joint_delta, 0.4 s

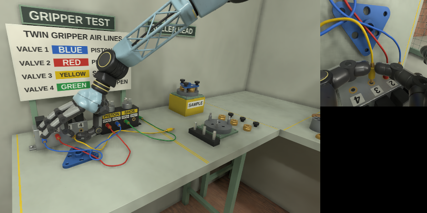R joints 39 83 44 70 -22 33 -75, 908 -92 47, 27 46 -85, 39 75 53, 6, tips 0 -18 158, 30 93 176, 0 11 161, -30 93 177. Torso joints 741. Camera 417 326 369, 37 -87 -33, -91 -41 5

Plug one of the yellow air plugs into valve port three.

R493509501480501508497494t500507495i500500500m500489494r500500500
